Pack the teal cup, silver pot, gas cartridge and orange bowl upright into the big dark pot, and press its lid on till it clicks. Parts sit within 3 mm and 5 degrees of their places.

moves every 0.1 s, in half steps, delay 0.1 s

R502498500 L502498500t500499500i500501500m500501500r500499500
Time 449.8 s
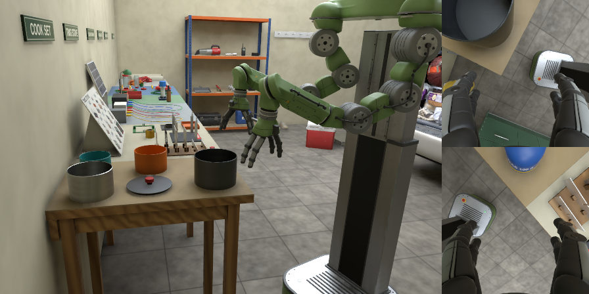C517 R523597630494599490412499547126t518426647i518574647m482574647r482426647e601554626 L541597534494599513576496564126t518574647i518426647m482426647r482574647e617559534

R496494504502498504500t500506500i500494500m500494500r500506500 L505496490498512504500t500494500i500506500m500506500r500494500
R483484508505496511500t500512500i500489500m500489500r500511500 L508494479493528507500t500488500i500512500m500512500r500488500
R466474517510494517500i500489500m500489500r500511500 L513492463489550511500t500488500i500512500m500512500r500488500
R454466524514492525500t500509499i500489499m500489499r500511499 L517490449483572514500t500491500i500511500m500511500r500489500
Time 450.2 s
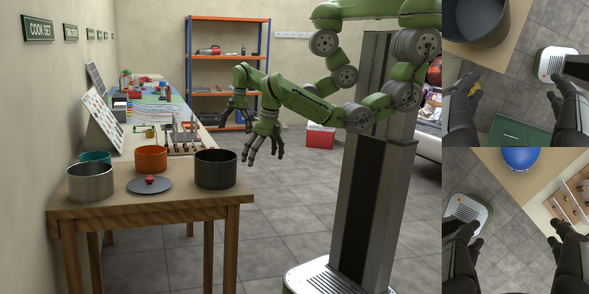C517 R520595632489599493411494545115t518435647i518566647m482566647r482434647e601555626 L542596531492599511585501552115t518565647i518435647m482435647r482565647e618559534

R445460527515490530500t500506500i500489500m500489500r500511500 L517488441478584516500t500494500i500511500m500511500r500489500
R441458529517488530500t500506500i500489500m500489500r500511500 L520488438477586514500t500495500i500511500m500511500r500489500
R439458530517488532500t500506500i500488500m500488500r500512500 L520488438475588512500t500495500i500511500m500511500r500489500
R439460530517488532500t500506500i500489500m500489500r500511500 L518488439471590509500t500494500i500511500m500511500r500489500
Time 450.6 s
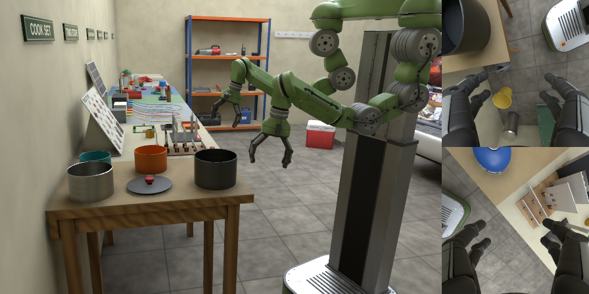C517 R507586638469595502411470535094t518443647i518553647m482553647r482447647e597556626 L545594517485599502598515492093t518557647i518448647m482448647r482552647e624559532

R439468530517488532500t500507500i500489500m500489500r500511500 L518486437469588507500t500493500i500511500m500511500r500489500
R439480530515488530500t500508500i500488500m500488500r500512500 L518488437467588505500t500492500i500511500m500511500r500489500
R443492529514490527500t500509500i500488500m500488500r500512500 L518488439466588503500t500491500i500512500m500512500r500488500
R449500527514492525500t500509500i500489500m500489500r500511500e496516502 L520488440464588501500t500491500i500512500m500512500r500488500e527494494
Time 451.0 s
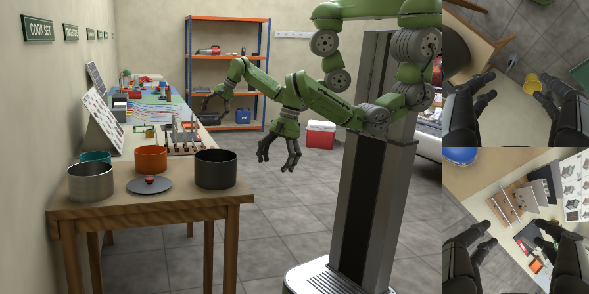C517 R492580646449585509418448523072t518452647i518540647m482540647r482460647e594559627 L548591503477597492570510429072t518548647i518460647m482460647r482540647e630559530

R462504521510494521500t500509500i500495500m500495500r500505500e500512502 L520488438464586499500t500491500i500510500m500510500r500490500e524494496
R475504514507496515500t500510500i500496500m500496500r500504500e500510500 L520488438462584496500t500491500i500505500m500505500r500495500e524496496
R487504507505498509500t500501500e500508500 L520488438458584494500t500488500i500504500m500504500r500496500e524496496
R496498504t500510498i500482496m500482496r500518496 L518488437457584492500t500499499i500503499m500503499r500497499
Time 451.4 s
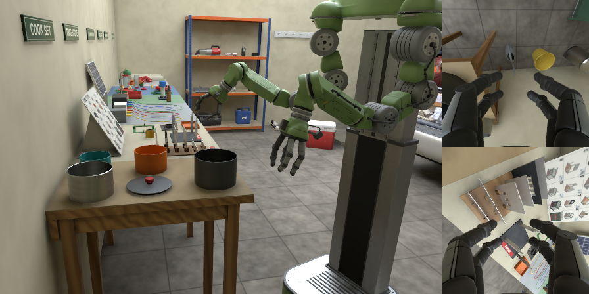C517 R484581650438577513424437516053t518463647i518532647m482532647r482468647e593562628 L552588490470594482513485402051t518537647i518470647m482470647r482530647e636558529

Rt500503500i500499500m500499500r500501500 L518488437457582490500t500490497i500518495m500518495r500482495
Rt500505500i500502500m500502500r500498500 L520488438455582488500t500497500i500501500m500501500r500499500
Rt500501501 L520488440453580486500t500491499i500509498m500509498r500491498
L518488439451578485500t500499501i500492502m500492502r500508502
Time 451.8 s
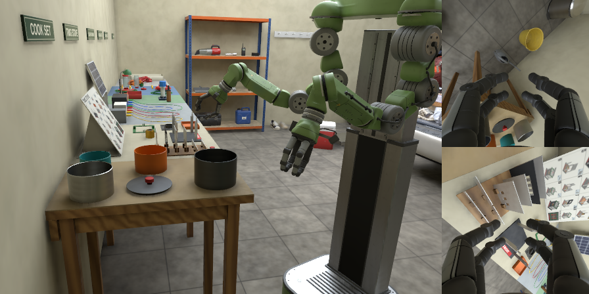C517 R483581650437577513425436515045t518468646i518528646m482528646r482472646e593562628 L555586476463589473453457423034t518529646i518479645m482479645r482521645e641558528

L518488437449576483500i500494501m500494501r500506501
L520488438448576479500
L520488440448574477500
L517490441446570477500
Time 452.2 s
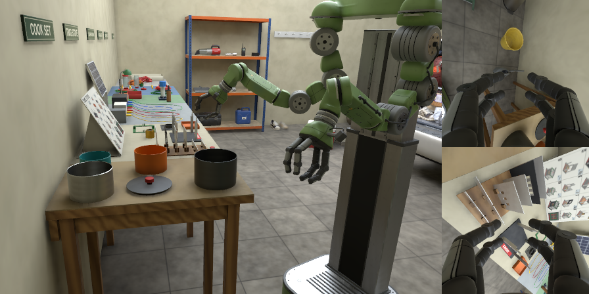C517 R483581650437577513425436515046t518469647i518530646m482530646r482470646e593563628 L558583462457583464417448481039t518528646i518473646m482473646r482527646e644558527

L515492445450562477500
L514492453458554480500
L513494465467540483500
L510496475475528488500
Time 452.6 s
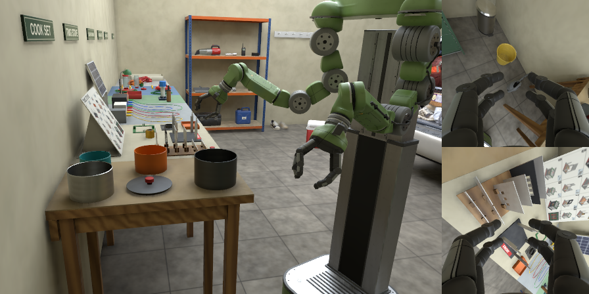C517 R483581650437577513425436515046t518469647i518530646m482530646r482470646e593563628 L561581450452576457413465535040t518528646i518472646m482472646r482528646e646558526

L505498486485516493500
L505498494
hold
hold
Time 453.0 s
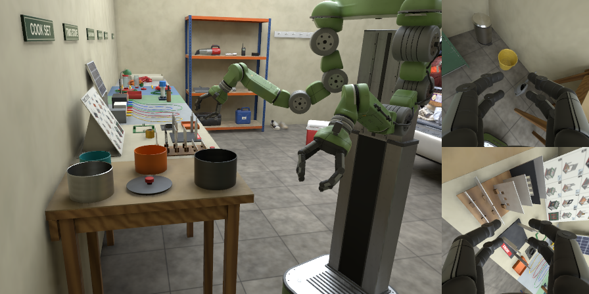C517 R483581650437577513425436515046t518469647i518530646m482530646r482470646e593563628 L562581447451575455416473547040t518528646i518472646m482472646r482528646e647559525

hold
hold
hold
R504498500
L504498500
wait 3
B502498503
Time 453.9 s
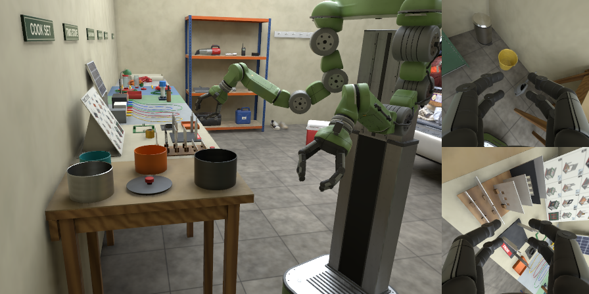C517 R484581650437577513425436515046t518469647i518530646m482530646r482470646e593563628 L562581448451575455416473547040t518528646i518472646m482472646r482528646e647559526

B507492512
L500500502 B513484524
B520476535
B526469545
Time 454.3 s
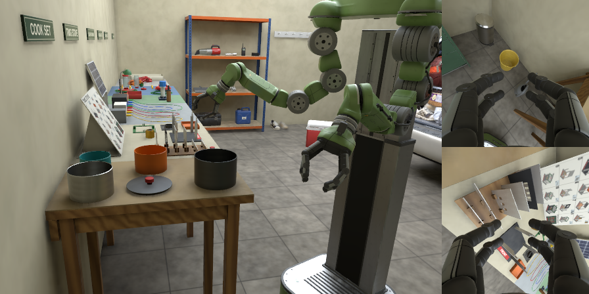C517 R479580645436576511425435513046t518469647i518530646m482530646r482470646e587563627 L564581445452574453414472543040t518528646i518472646m482472646r482528646e645559527

B532463555
B537459563
B541455569
B544452573
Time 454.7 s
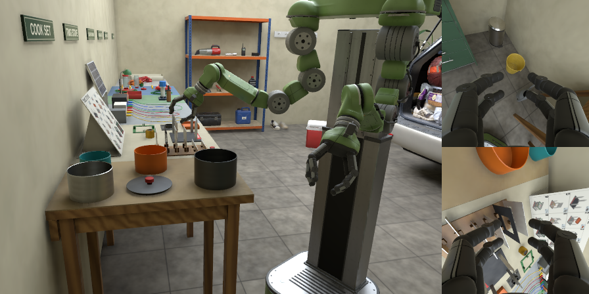C517 R452581623436577500423436501046t518469647i518530646m482530646r482470646e563563622 L568581440461574446408473529040t518528646i518472646m482472646r482528646e636559532

B545451575
B545451577
B545452576
B543454572
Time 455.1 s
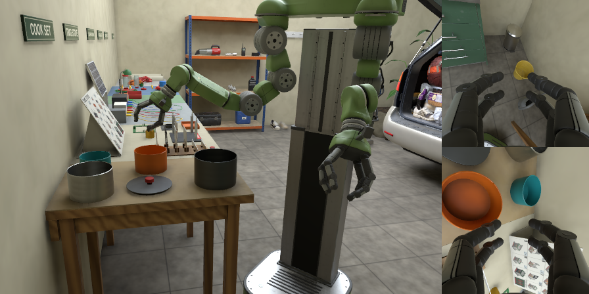C517 R422581583437577486425436483046t518469647i518530646m482530646r482470646e531563608 L577581431474574438404473508040t518528646i518472646m482472646r482528646e622559537

B540456567
B535461560
B530466552
B524472542
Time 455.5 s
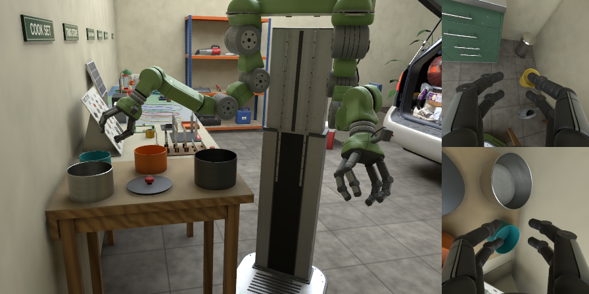C517 R403582542442577474430436468046t518469647i518531646m482531646r482470646e505562589 L586581425487575435404473488040t518528646i518472646m482472646r482528646e609559538

R507494504499498501500 B518478532
B511486521
hold
R507494505
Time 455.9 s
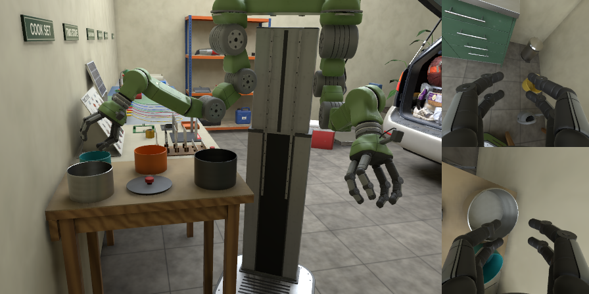C517 R397582521445577467434436461046t518469647i518531646m482531646r482470646e494563578 L591581423494575434406473478040t518528646i518472646m482472646r482528646e602559538

hold
hold
hold
hold
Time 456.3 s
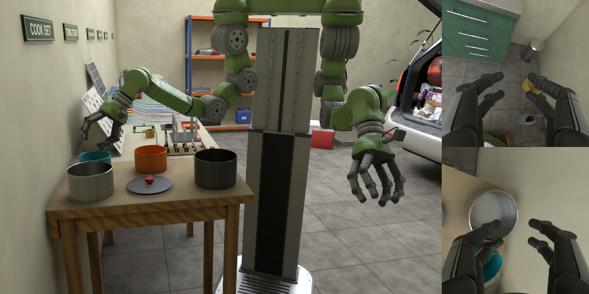C517 R399580521445576467435435461046t518469647i518531646m482531646r482470646e494563578 L592581424494574433406473478040t518528646i518472646m482472646r482528646e602559538

hold
hold
hold
hold
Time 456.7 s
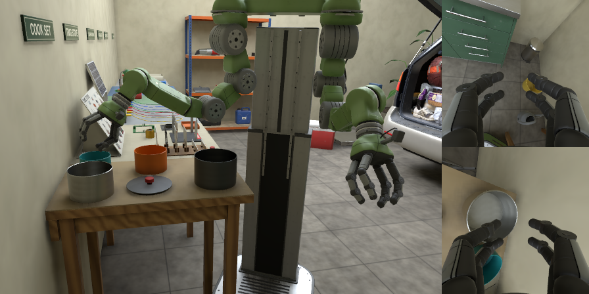C517 R398581520445577467434436461046t518469647i518531646m482531646r482470646e494563578 L591581423494575434406473478040t518528646i518472646m482472646r482528646e602559538

R501502501503500494500
R497510497508500488500
R493516495512500481500
R490520495515500475500
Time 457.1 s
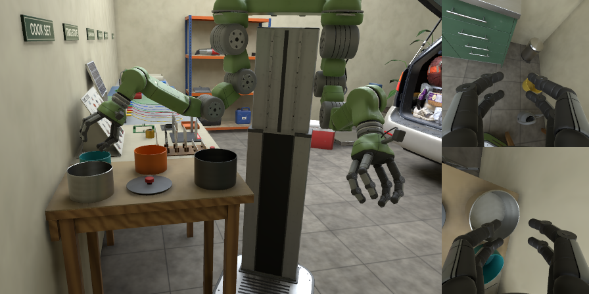C517 R398582521448580469432440459046t518469647i518531646m482531646r482470646e492561576 L592581423494574434406473478040t518528646i518472646m482472646r482528646e602559538

R490522495517500471500
R492522497518500470500
R494520497518500470500
R493522495518500470500
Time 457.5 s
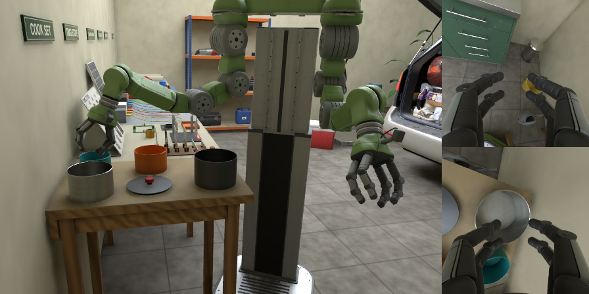C517 R396588519466592480421461453046t518469647i518531646m482531646r482469646e480555570 L591581423494575434406473478040t518528646i518472646m482472646r482528646e602559538

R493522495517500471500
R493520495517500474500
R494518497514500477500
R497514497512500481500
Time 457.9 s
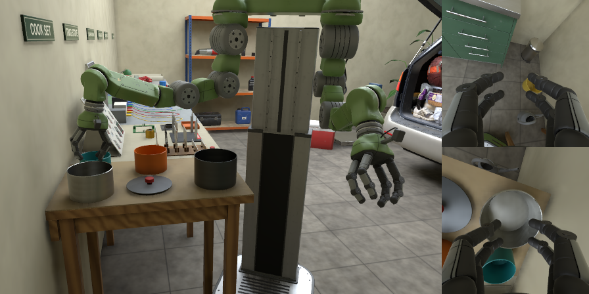C517 R395593519487599493415486449046t518469647i518531646m482531646r482469646e468546562 L592581423494575434406473478040t518528646i518472646m482472646r482528646e602559538

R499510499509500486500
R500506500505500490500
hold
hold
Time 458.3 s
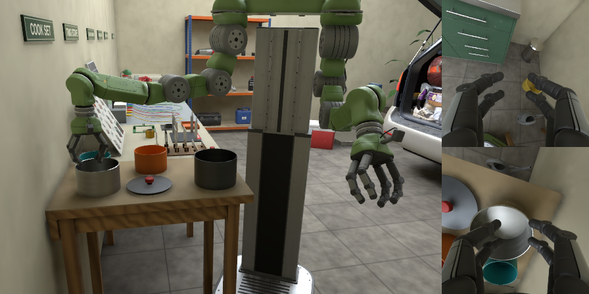C517 R394596518500600500414499449046t518469647i518531646m482531646r482469646e461541558 L591581423494575434406473478040t518528646i518472646m482472646r482528646e602559538

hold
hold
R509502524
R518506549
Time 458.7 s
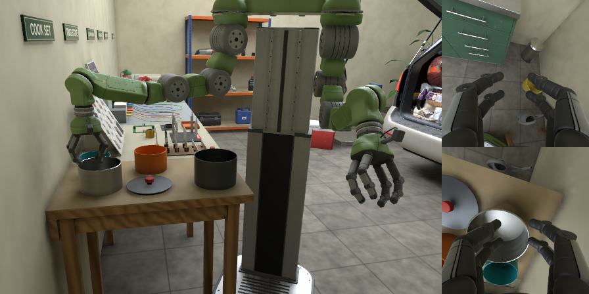C517 R394596518500600500414500449046t518469647i518531646m482531646r482469646e460541558 L592581423494575434406473478040t518528646i518472646m482472646r482528646e602559538

R520514555
R518522546
R513532535
R508536520
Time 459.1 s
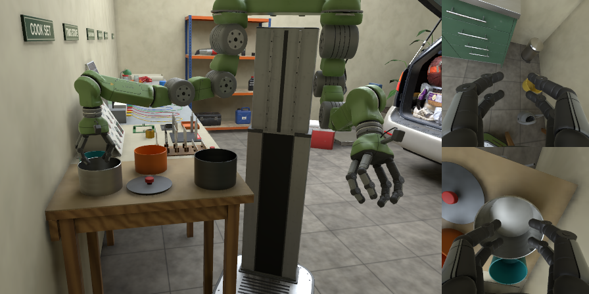C517 R397600528500600499414499449046t518469647i518531646m482531646r482469646e466546564 L592581423494574434406473478040t518528646i518472646m482472646r482528646e602559538

R504542507
R503548503
R503554503e500516500
R503556503500500500500e500512500
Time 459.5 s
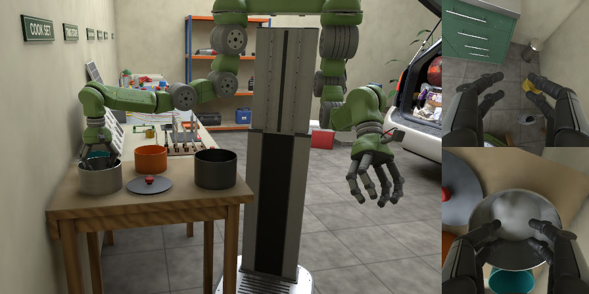C517 R398609531500600500414500449046t518469647i518531646m482531646r482469646e467550566 L591581423494575434406473478040t518528646i518472646m482472646r482528646e602559538

R501548501
R503534500
R503514500
R503502500
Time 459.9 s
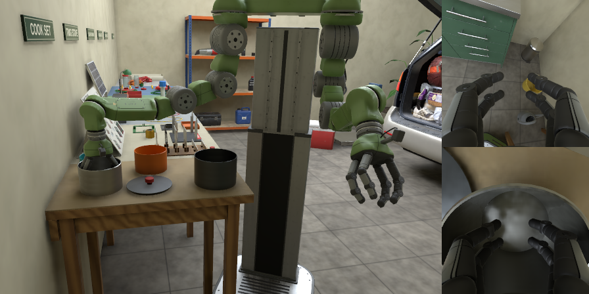C517 R398620531500600500414500449046t518469647i518531646m482531646r482469646e467553566 L591581423494575434406473478040t518528646i518472646m482472646r482528646e602559538

hold
R503498503
hold
hold
Rt500489500i500511501m500511501r500489501
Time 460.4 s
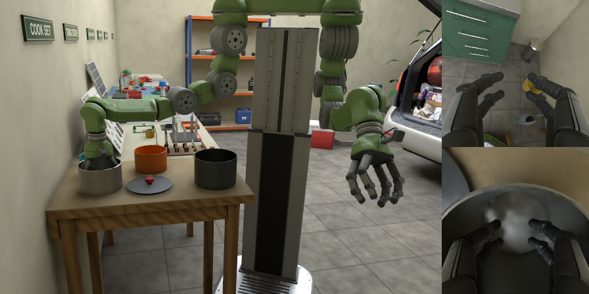C517 R398621531500600500414500449046t518469647i518531646m482531646r482469646e467553566 L592581423494575434406473478040t518528646i518472646m482472646r482528646e602559538

hold
Rt500490500i500511501m500511501r500489501
Ri500509500m500509500r500491500
Rt500497500i500507499m500507499r500493499
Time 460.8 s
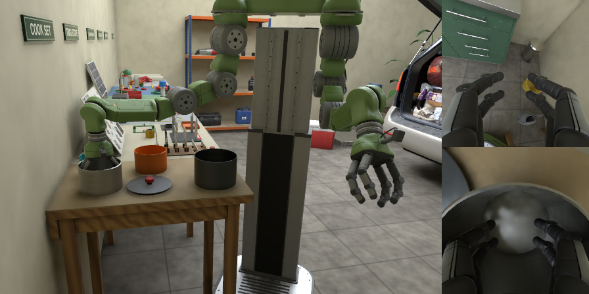C517 R398621531500600500414500449067t518458647i518541648m482541648r482459648e467553566 L591581423494575434406473478040t518528646i518472646m482472646r482528646e602559538

Rt500499500
Ri500504499m500506498
Rt500499499i500506498m500507498r500495499
Ri500507499r500492499
Rt500497499i500508499m500509499
Rt500495499i500509499m500510499
Rt500493499m500511500
R503494500
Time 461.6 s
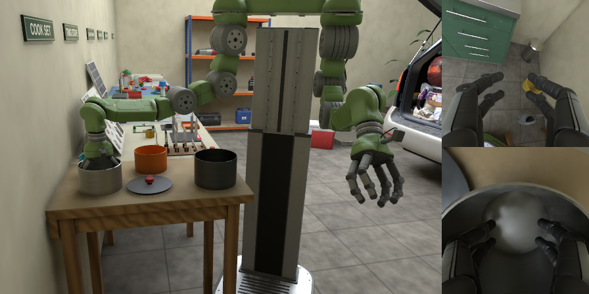C517 R398621531500600500414500449071t518460646i518546647m482545647r482455647e467553566 L591581423494575434406473478040t518528646i518472646m482472646r482528646e602559538

R503482500
R506464497500496500500
R519444488500490500500
R535430476500486500500
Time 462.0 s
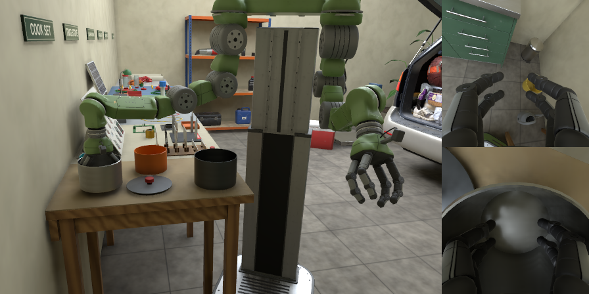C517 R399616530500600500415500447071t518459646i518546647m482548648r482454647e467552566 L591581423494575434406473478040t518528646i518472646m482472646r482528646e602559538

R553430463500484500500
R570438452500482500500
R580450448500482500500
R586460448500482500500
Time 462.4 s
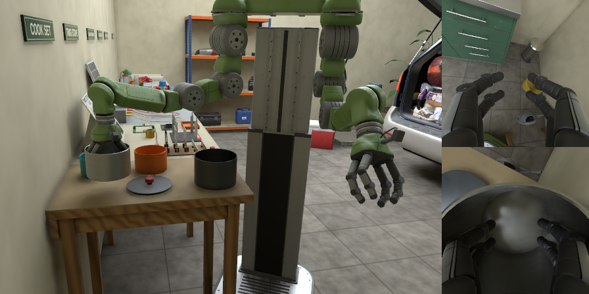C517 R411602521499600500423499437071t518459646i518546647m482548648r482454647e474549564 L592581423494575434406473478040t518528646i518472646m482472646r482528646e602559538

R590466453501482499500
R592470456501480499500e544488498 Le500502497
R595476459500480500500e544488500 Le500504497
R599478463499482499500
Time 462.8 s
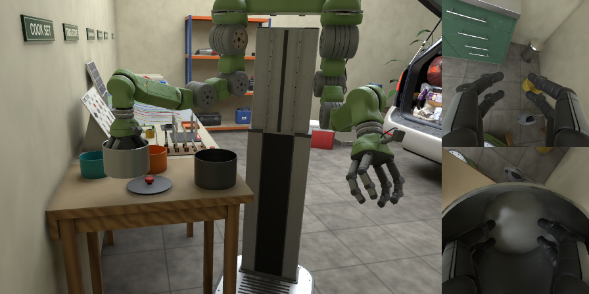C517 R430595511499600500432499426071t518459646i518546647m482548648r482454647e484548563 L592581423494574434406473478040t518528646i518472646m482472646r482528646e602559538

R603480470500482497500
R603482476500482497500
R603486482501482499500
R605488488501482499500
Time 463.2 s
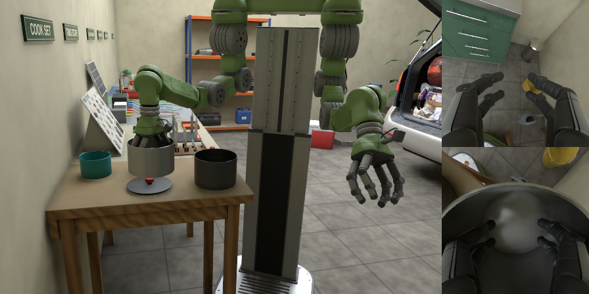C517 R452591504499600500443499418071t518459646i518546647m482548648r482454647e494547566 L592581423494575434406473478040t518528646i518472646m482472646r482528646e602559538

R605490493499482499500e539512521
R605490499499482499500e534518523 Le500496500
R607492507500480497500
R607492513500480497500
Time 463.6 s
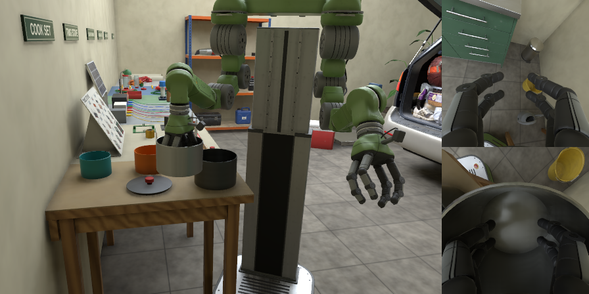C517 R474589503499600499455499411071t518459646i518546647m482548648r482454647e502549571 L592581423494574434406473478040t518528646i518472646m482472646r482528646e602559538

R605494520501482499500
R604494524501482499500e521510532 Le499498499
R602496528500482497500e517508536
R599498534500482497500e513502537
